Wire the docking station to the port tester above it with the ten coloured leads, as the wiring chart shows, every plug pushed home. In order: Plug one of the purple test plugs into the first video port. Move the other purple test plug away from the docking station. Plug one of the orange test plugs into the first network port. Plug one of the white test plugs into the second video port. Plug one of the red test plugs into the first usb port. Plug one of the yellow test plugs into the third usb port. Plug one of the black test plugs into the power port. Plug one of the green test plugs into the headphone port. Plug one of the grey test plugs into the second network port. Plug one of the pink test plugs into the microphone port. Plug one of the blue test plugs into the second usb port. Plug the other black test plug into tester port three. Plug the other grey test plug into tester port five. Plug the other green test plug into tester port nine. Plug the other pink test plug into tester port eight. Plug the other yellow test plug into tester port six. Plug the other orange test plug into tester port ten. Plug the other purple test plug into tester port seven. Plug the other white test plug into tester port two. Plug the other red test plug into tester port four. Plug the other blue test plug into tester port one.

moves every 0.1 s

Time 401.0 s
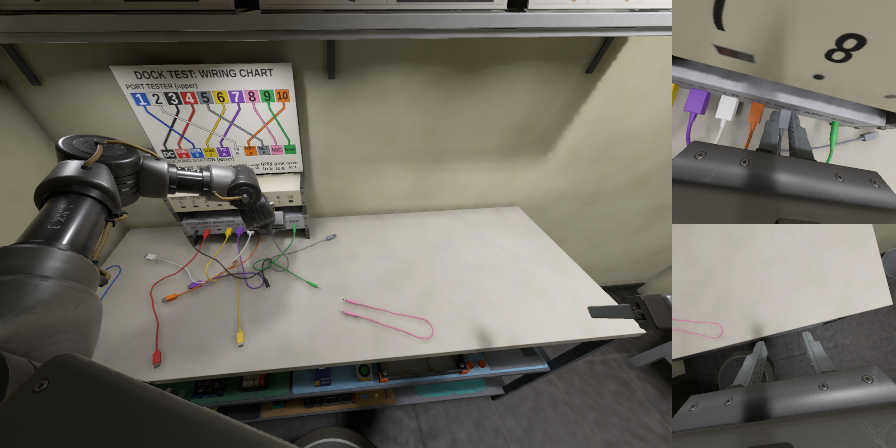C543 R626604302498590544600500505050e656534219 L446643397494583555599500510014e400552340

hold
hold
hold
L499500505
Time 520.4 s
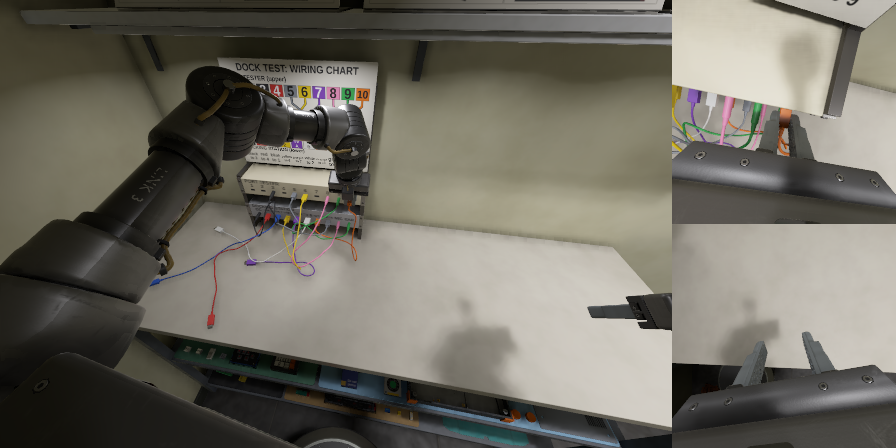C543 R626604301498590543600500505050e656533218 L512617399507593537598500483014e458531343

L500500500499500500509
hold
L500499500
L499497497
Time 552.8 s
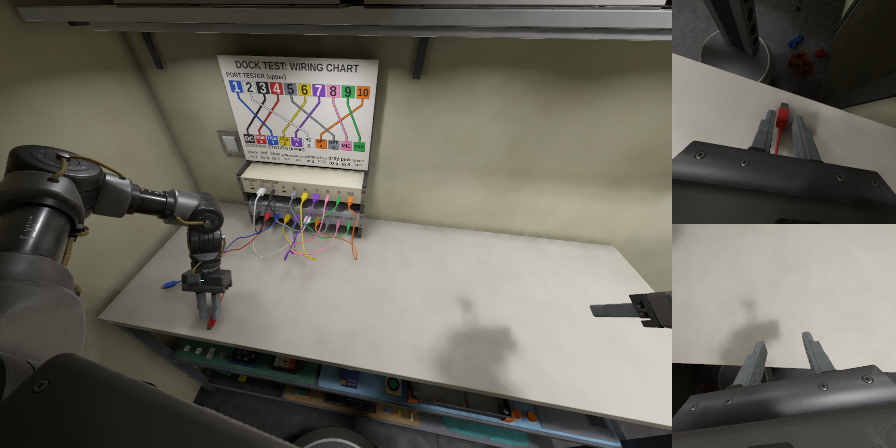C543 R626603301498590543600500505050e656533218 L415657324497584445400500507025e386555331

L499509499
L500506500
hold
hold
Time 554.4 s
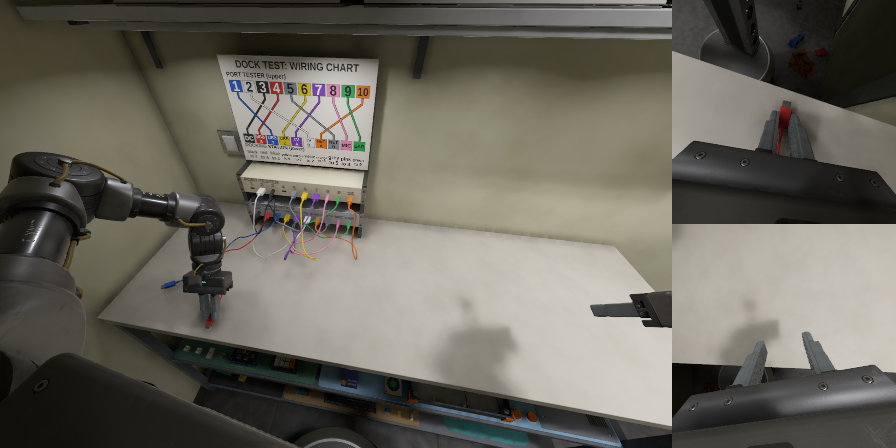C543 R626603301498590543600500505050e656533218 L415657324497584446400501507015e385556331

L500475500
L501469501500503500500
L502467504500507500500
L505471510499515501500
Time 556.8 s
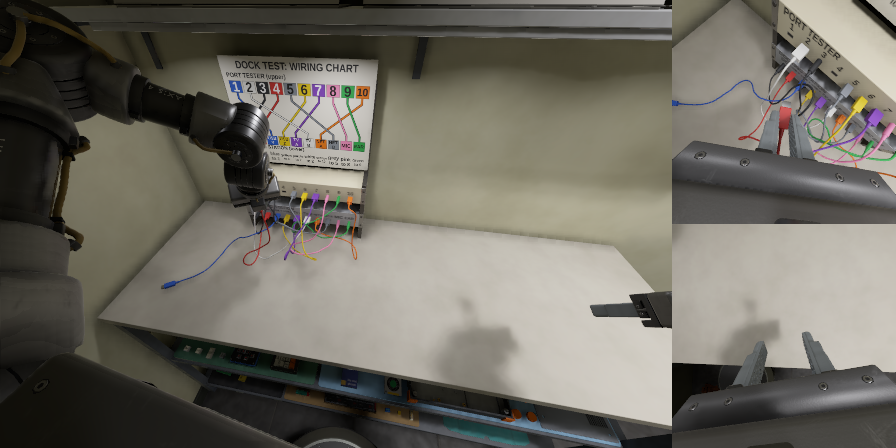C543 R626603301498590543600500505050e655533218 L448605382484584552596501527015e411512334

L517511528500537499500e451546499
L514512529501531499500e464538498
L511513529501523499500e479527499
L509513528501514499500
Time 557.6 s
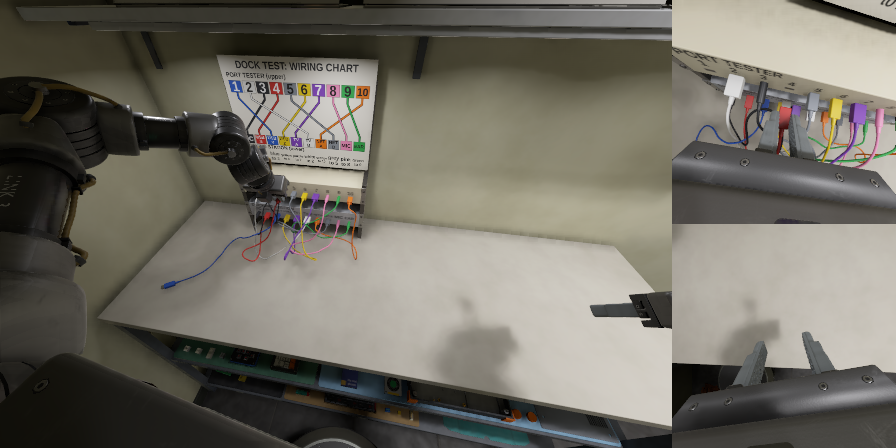C543 R626603301498590543600500505050e655533218 L456614402509584554598500482015e399532336

L500502503
hold
hold
hold
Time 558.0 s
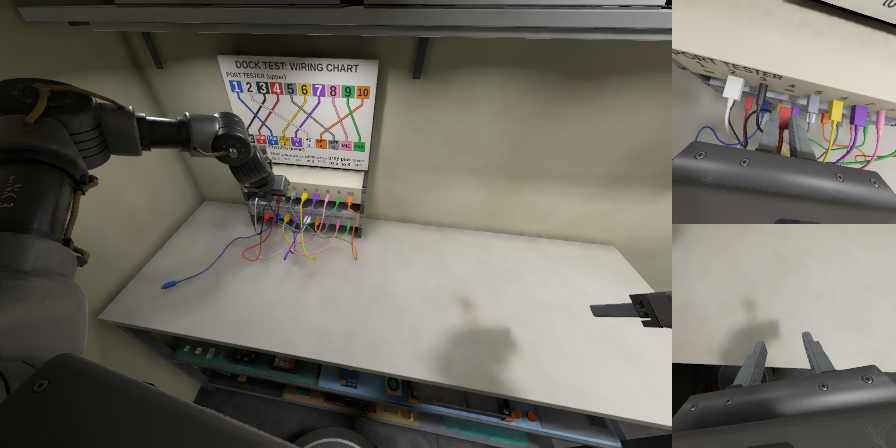C543 R626603301498590543600500505050e656533218 L456614402509584554598500483015e400532337

L500500502
L501500505
L502500508
L502500511501500500500
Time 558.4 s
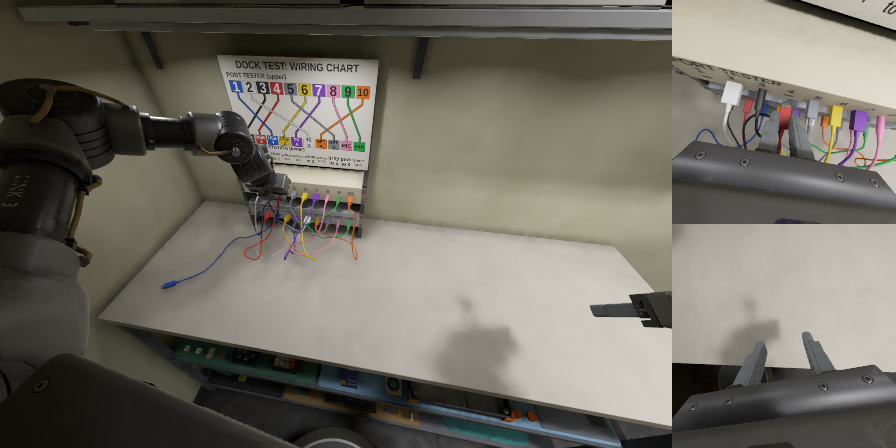C543 R626603301498590543600500505050e656533218 L456614405509584554598500483015e401532337

L502500511
L502500510501500500500
L502500509
L502500510502500500500
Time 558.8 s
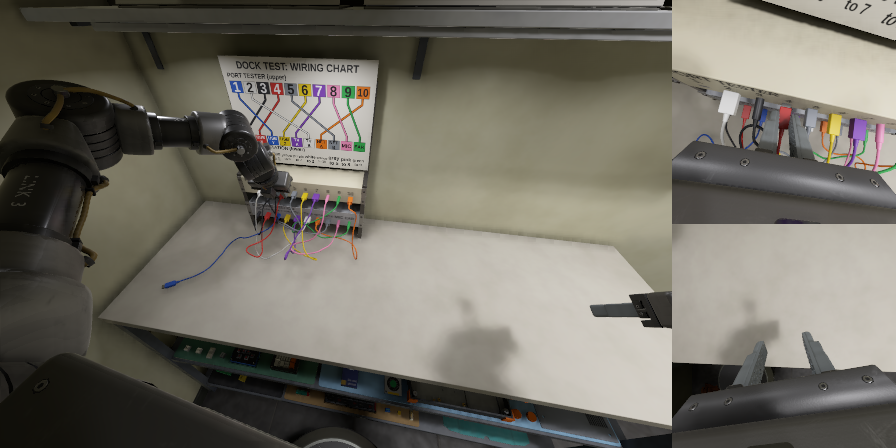C543 R626603302498590544600500505050e656533219 L457615408509584554598500482015e403533339

L501500511
L501500511
L501500510502499499500
hold
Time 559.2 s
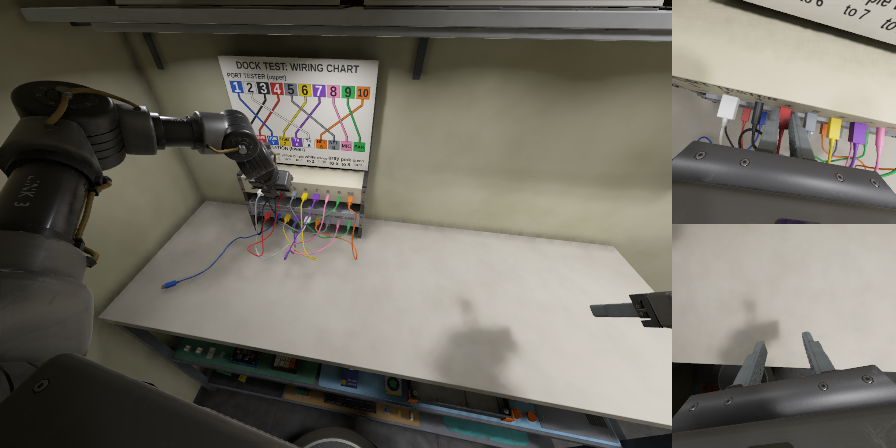C543 R626603302498590544600500505050e656533219 L457615410509584554598500482015e404534339

hold
L501500505
L500500502501500500500
L500500500500500500500
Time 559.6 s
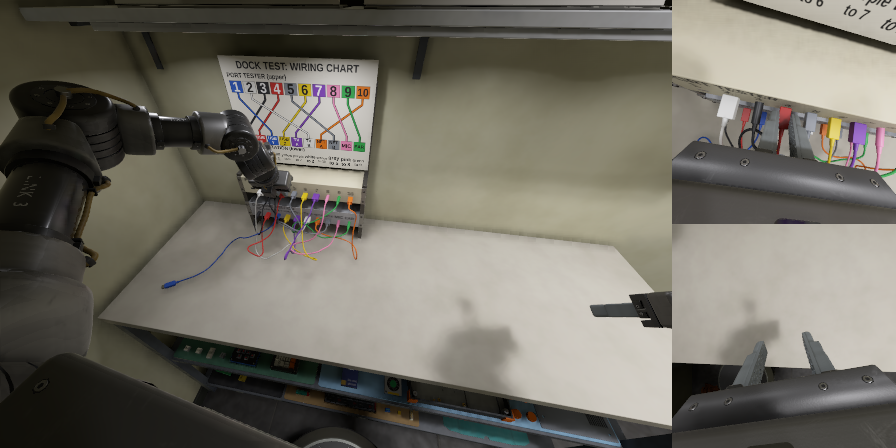C543 R626603301498590543600500505050e656533218 L457615409509584554598501482015e404533339

L500500498
hold
hold
L501500499499500500510
L501500500500500500509
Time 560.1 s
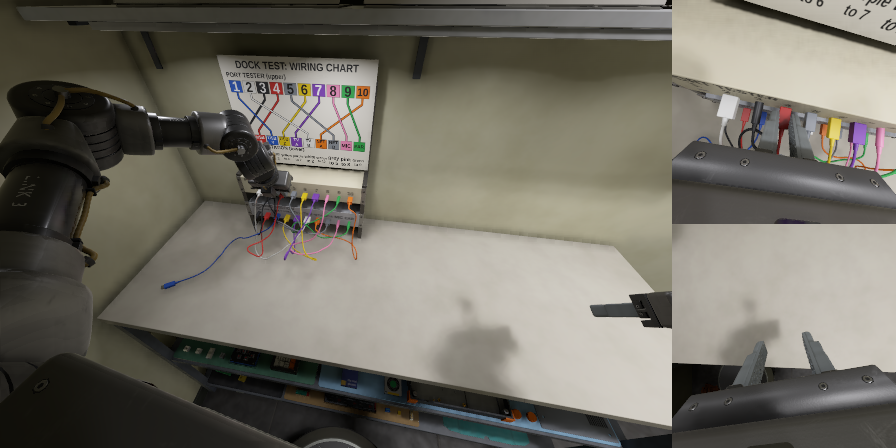C543 R626603301498590543600500505050e656533218 L457615409509584554599501483015e404533338

hold
hold
L499498498
L498495495
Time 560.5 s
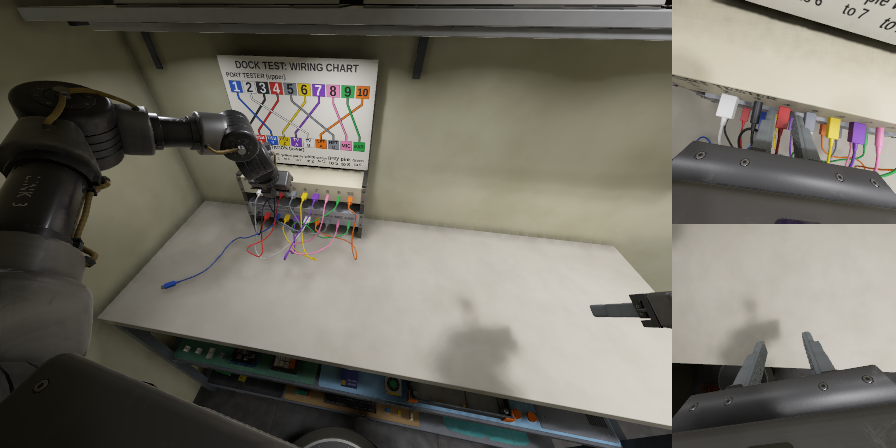C543 R626603301498590543600500505050e655533218 L457614408509583554599501483024e403533338

L498490489
L497485483e492487493
L496480475
L494477469499499501500
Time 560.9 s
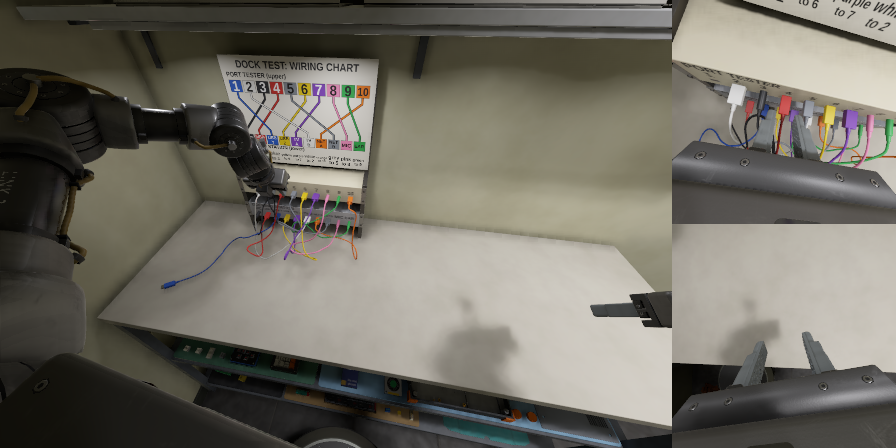C543 R626603301498590543600500505050e655533218 L456608402509583555599500483024e399528335

L489479466496496501500
L484484465492492501500
L476493467486486501500
L469500470481480500510e499488495
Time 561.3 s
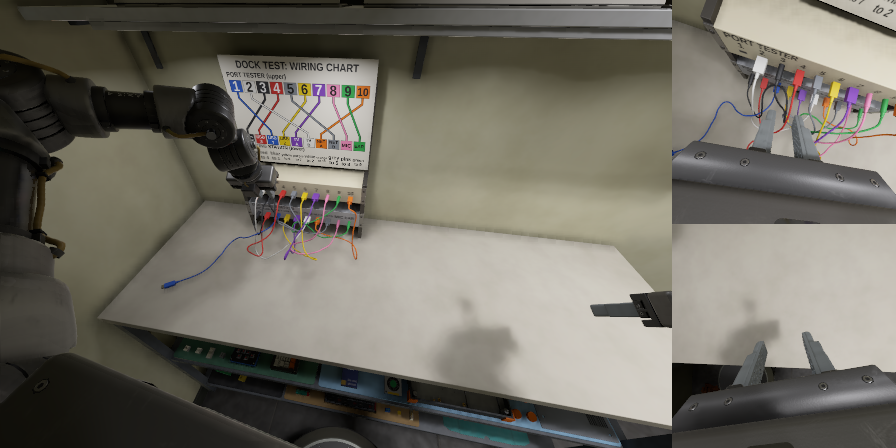C543 R626602301498590544600500505050e656533218 L449602388503589546600500494024e395522331

L462504472478474498500
L456506473477469497521
L452506476480466495500e487498491
L450506479484463494508e481499487
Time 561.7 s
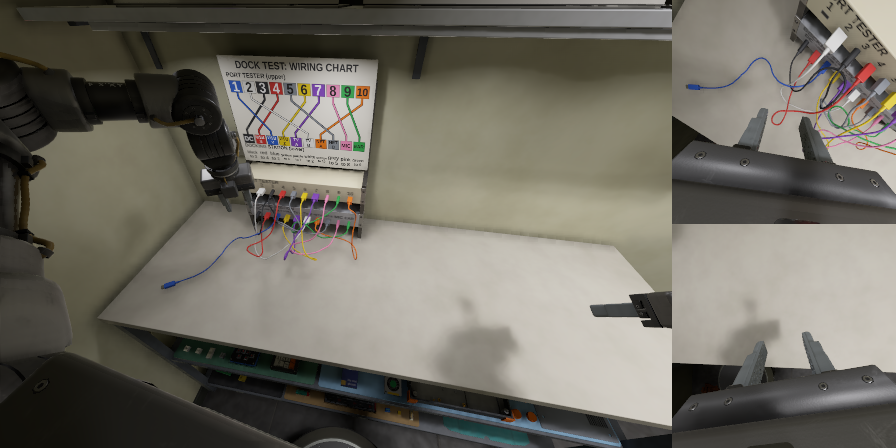C543 R626603301498590543600500505050e655533218 L432604377494598517594500535045e390521328

L450508482489463495500e475507485
L450514484493463496500e472516485
L453524486497464498500e471521485
L455534486499465500500e472525485
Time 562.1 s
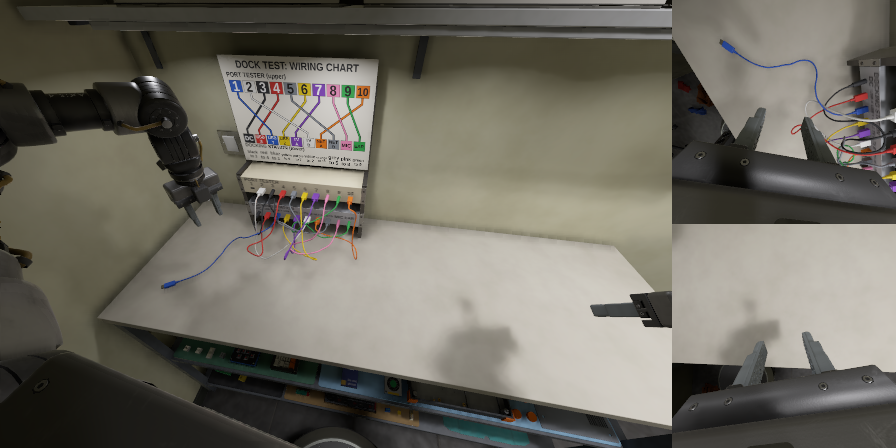C543 R626603301498590544600500505050e655533218 L411610370495600503563500578050e379526322

L456542484501466502500e475528486
L456546481502467505500e478527486
L456545479502467508500
L456542478502466510500
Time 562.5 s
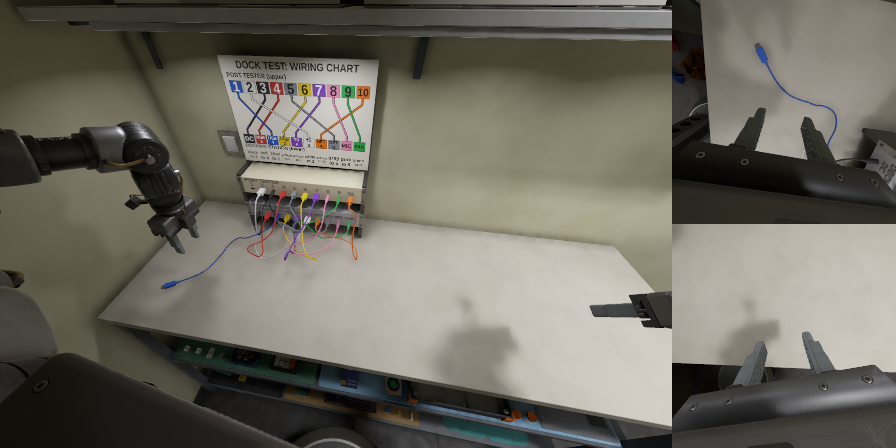C543 R626603301498590543600500505050e656533218 L393628363488599501519501598050e370537316

L456537478501465513500
L459532480499467515500
L466528483497473514500
L475525487497480511500
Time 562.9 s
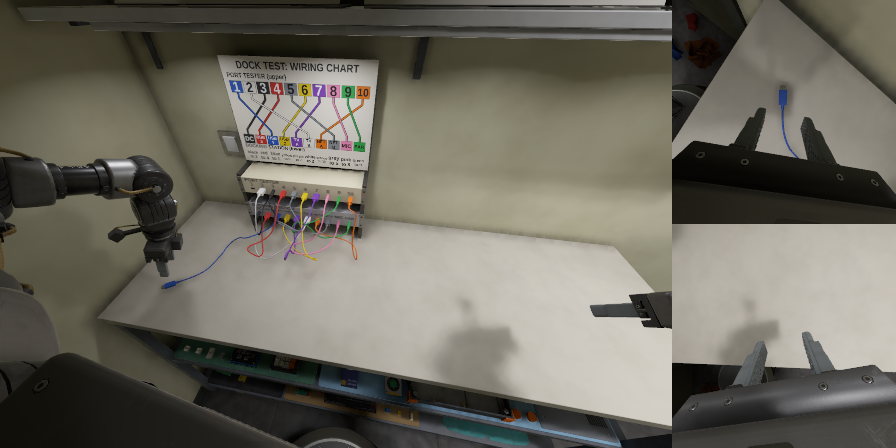C543 R626603301498590543600500505050e656533218 L376642355471595491472501596050e370545318

L485520492498488507500
L493515496499494504500e509504509
L498509498e506502506
L500504500
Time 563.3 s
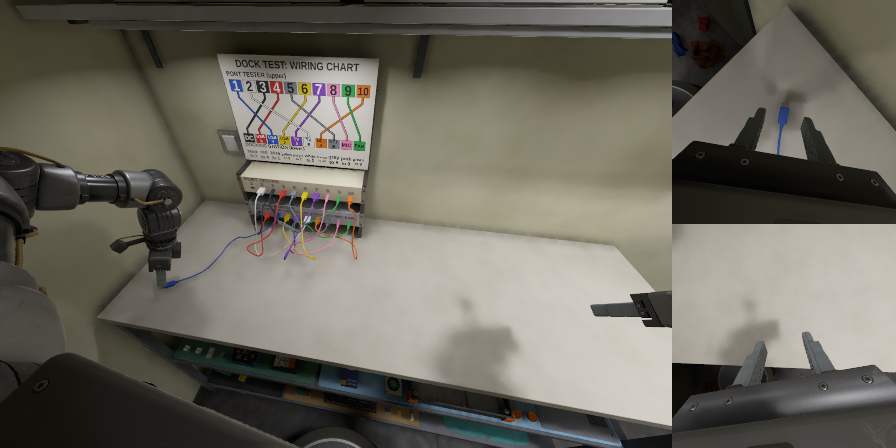C543 R626602301498590543600500505050e656533218 L372649352465593485461500592050e374547321

L500501500
hold
hold
L500504500500499500475
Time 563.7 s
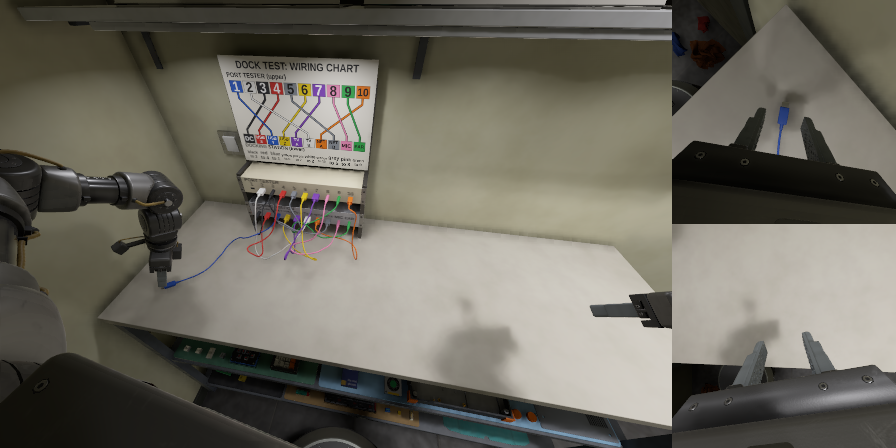C543 R626603301498590543600500505050e656533218 L372650352465593485461500592050e374548321

R500500500 L500509501
L500514501500498500500e501513502
L499518502501498500500
L499518501501498500500
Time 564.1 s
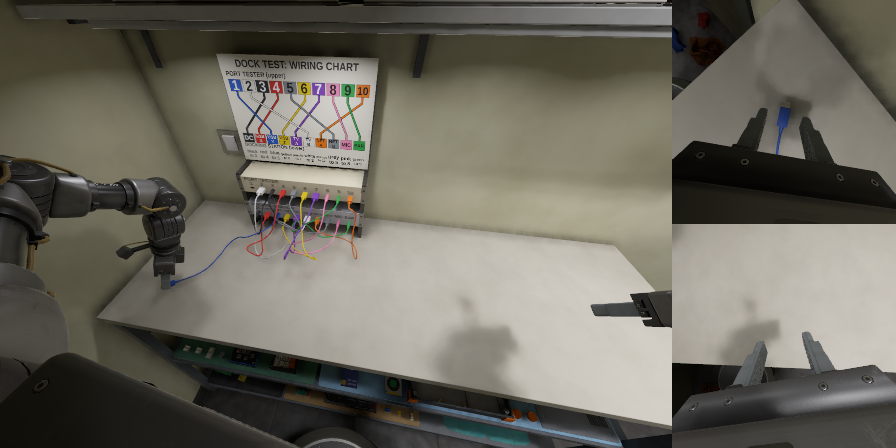C543 R626602301498590543600500505050e655533218 L371655353466593485458500591039e374552322

L500514501
L501509500e500510499
L500506500
hold
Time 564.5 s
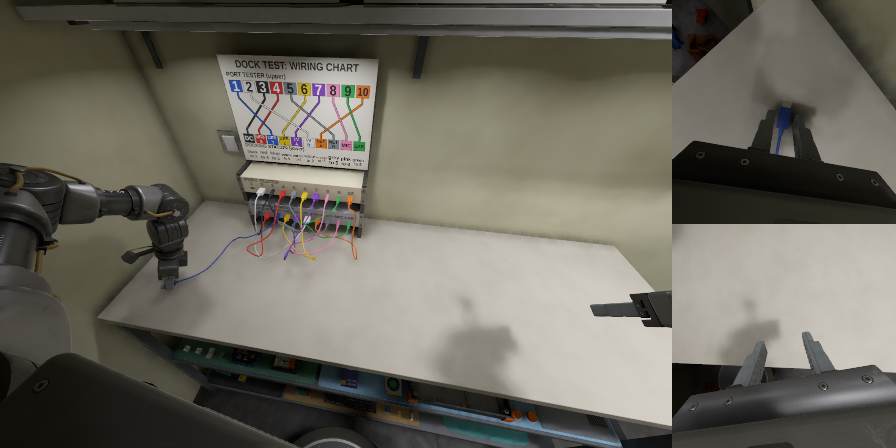C543 R626603301498590543600500505050e655533218 L371660353466593484458500591025e375556323

hold
hold
L500500499500500500475
hold
hold
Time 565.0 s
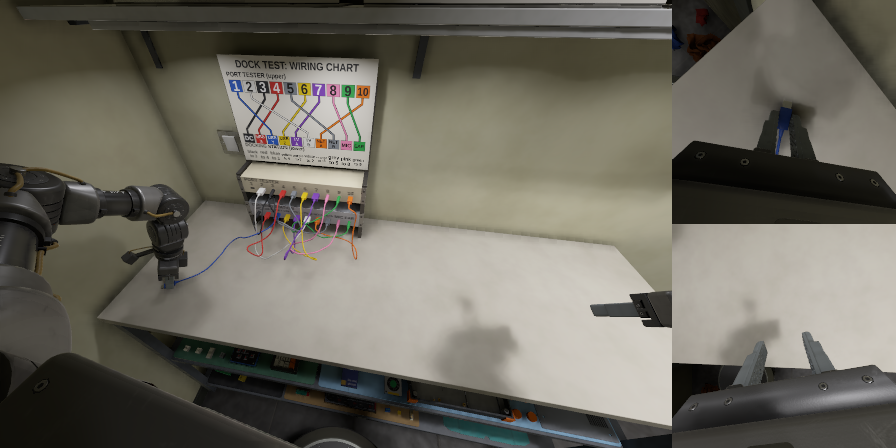C543 R626603301498590543600500505050e655533218 L371660353466593485458500591015e375556323

hold
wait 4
L500495500
L500490500
L500482500
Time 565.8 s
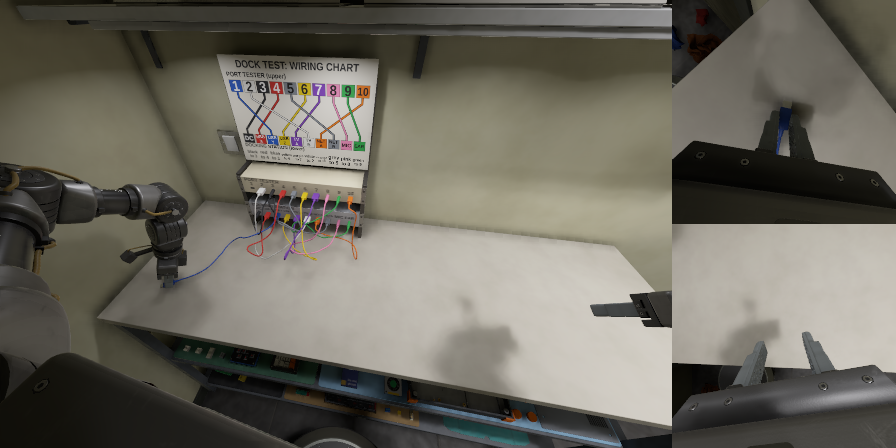C543 R626602301498590543600500505050e656533218 L371658353466593485458500591015e374555322

L501474500
L503468502500503500500
L506466506499508500500
L513468512499516500500
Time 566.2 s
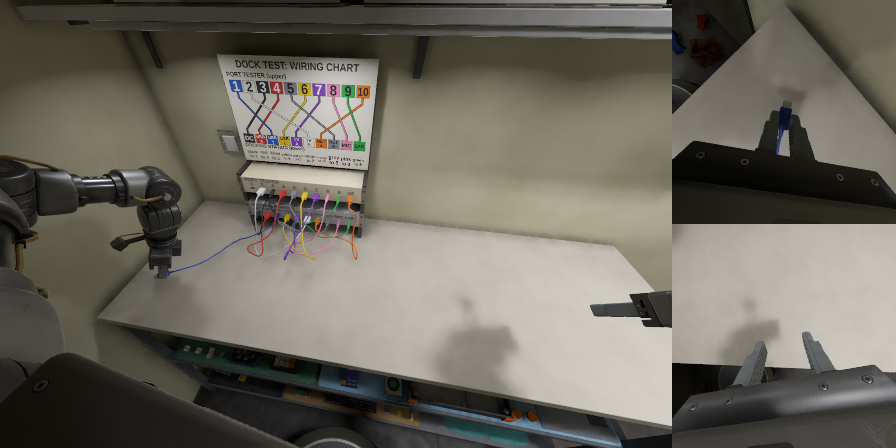C543 R626602301498590543600500505050e656533218 L373645354465593487463500593015e372549320

L520472517500524500500
L526475523500532500500
L531476527500537500500e510485508
L534473529500539500500e510482507
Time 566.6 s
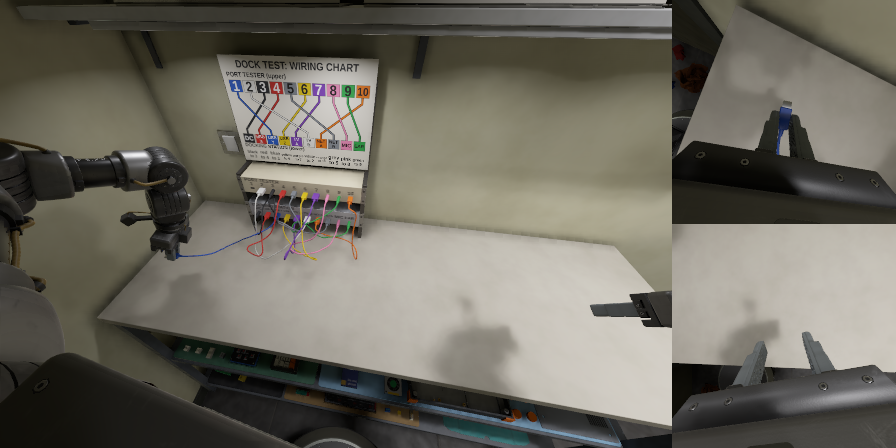C543 R626603301498590543600500505050e656533218 L383635363463593502505500600015e374544322

L534469529500540500500e509475504
L534462527500540500500e508471501
L534457526500540500500
L534457524500539500500
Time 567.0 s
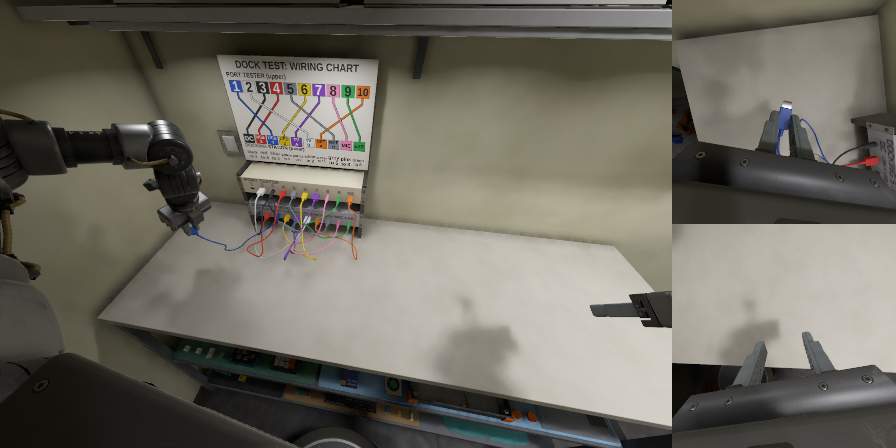C543 R626603301498590543600500505050e655533218 L397619375470593522559500581015e377533322

L534461522500539500500
L534470522500539500500
L535481523500539499500
L535494526500539499500
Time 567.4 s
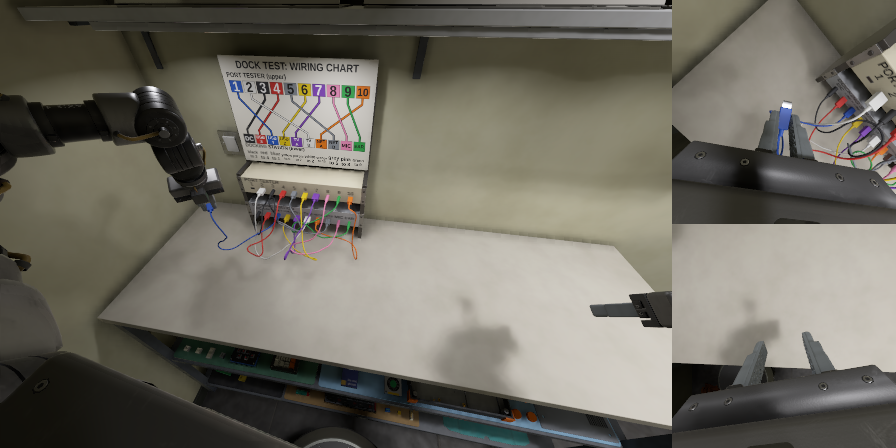C543 R626603301498590543600500505050e656533218 L412606384486593534593500536015e378528321

L535504530501538499500
L530511532501532500500
L525514533501525500500
L518515532500516500500
